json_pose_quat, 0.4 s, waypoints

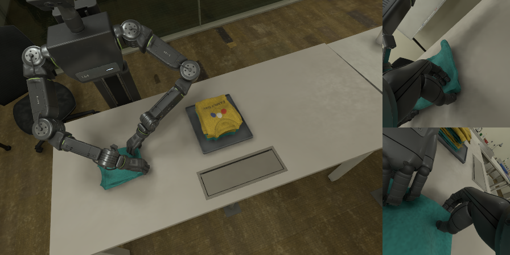R 527 42 16, -2 -8 -100, 15 98 -8, 27, tips 13 19 104, 18 58 105, 4 59 105, -11 57 102, -23 58 92. L 410 37 16, 4 -15 -99, -26 95 -16, 27, tips 13 -19 104, 18 -58 105, 3 -58 105, -10 -58 102, -24 -58 91. Base. Camera 1035 234 997, -54 9 -83, 31 95 -10
{"right": {"position": [0.527, 0.042, 0.016], "rotation": [0.005, -0.076, -0.996, 0.041], "gripper": 0.027, "thumb": [0.013, 0.019, 0.104], "index": [0.018, 0.058, 0.105], "middle": [0.004, 0.059, 0.105], "ring": [-0.011, 0.057, 0.102], "little": [-0.023, 0.058, 0.092]}, "left": {"position": [0.410, 0.037, 0.016], "rotation": [0.011, -0.132, 0.988, -0.079], "gripper": 0.027, "thumb": [0.013, -0.019, 0.104], "index": [0.018, -0.058, 0.105], "middle": [0.003, -0.058, 0.105], "ring": [-0.010, -0.058, 0.102], "little": [-0.024, -0.058, 0.091]}, "base": [0.000, 0.000, 0.000]}

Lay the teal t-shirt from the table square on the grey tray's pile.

{"right": {"position": [0.527, 0.034, 0.014], "rotation": [0.006, -0.076, -0.996, 0.042], "gripper": 0.018, "thumb": [0.013, 0.022, 0.104], "index": [0.018, 0.052, 0.105], "middle": [0.004, 0.053, 0.105], "ring": [-0.011, 0.049, 0.102], "little": [-0.023, 0.050, 0.092]}, "left": {"position": [0.412, 0.029, 0.014], "rotation": [0.010, -0.133, 0.988, -0.080], "gripper": 0.004, "thumb": [0.013, -0.025, 0.104], "index": [0.018, -0.051, 0.105], "middle": [0.003, -0.051, 0.105], "ring": [-0.010, -0.050, 0.102], "little": [-0.023, -0.049, 0.091]}, "base": [0.000, -0.001, 0.000]}
